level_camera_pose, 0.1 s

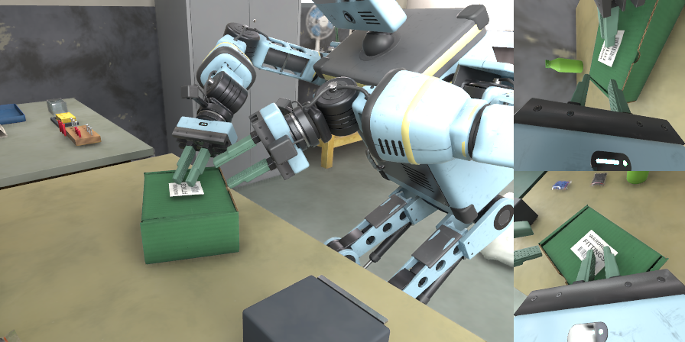R -131 276 662, -32 59 -74, -93 -3 37, 17. L -48 238 600, -87 48 -9, 47 87 11, 34. Base. Camera 1143, 0 37 93, 100 0 0
R467569415468559426407497537017 L488559400413548491547587511034 B500500500

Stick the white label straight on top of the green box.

R468567415469560426407497537017 L494552393413549491547587512070
